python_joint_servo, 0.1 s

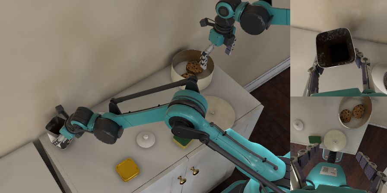R joints -19 16 110 0 90 18, 511 -16 1110, 0 0 -100, 0 -100 0, 116. L joints 33 59 131 5 57 -9, 708 589 887, 49 23 -84, 42 -91 0, 73. Torso joints 191. Camera -58 732 2045, 50 -36 -79, -59 -81 0
right.servo_j([-0.324, 0.274, 1.917, -0.001, 1.570, 0.323])
right.gripper.move(0.116)
left.servo_j([0.569, 1.035, 2.286, 0.087, 0.996, -0.162])
left.gripper.move(0.073)
torso.move(0.191)

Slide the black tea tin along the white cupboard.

left.servo_j([0.566, 0.923, 2.418, 0.026, 0.992, -0.047])
left.gripper.move(0.063)
